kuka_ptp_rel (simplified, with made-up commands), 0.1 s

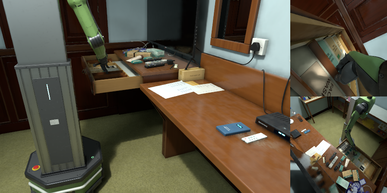R joints -7 21 67 -13 -4, 434 -380 718, 20 -37 -91, 98 15 15, 0, tips 14 39 124, 24 54 125, 7 54 126, -10 43 56. Torso joints 817. Base. Camera -1307 -205 1226, 88 -26 -39, -29 -96 0

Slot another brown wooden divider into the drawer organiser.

PTP_REL {A1 -0.09, A2 0.02, A3 0.13, A4 -0.02, A5 0.04}
GRIP(4.0)
SET_thumb({thumb_x 0.0, thumb_y -1.4, thumb_z 0.1})
SET_index({index_x -0.3, index_y 1.4, index_z 0.1})
SET_middle({middle_x 0.1, middle_y 1.4, middle_z 0.2})
